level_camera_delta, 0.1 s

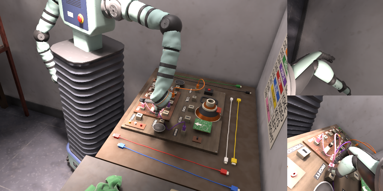R 99 733 920, -10 99 4, 34 -1 94, 2, tips 13 29 104, 13 48 106, 5 38 53. L -460 831 1573, 64 -35 69, 26 -74 -62, 81, tips 13 10 103, 18 -89 104, 3 -90 105. Base. Camera 1613, 2 56 82, 100 -4 0

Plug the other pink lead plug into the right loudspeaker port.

R500500500500500500498t501513496i503485494 L500500500t500500500i500500500m500500500 B500500500
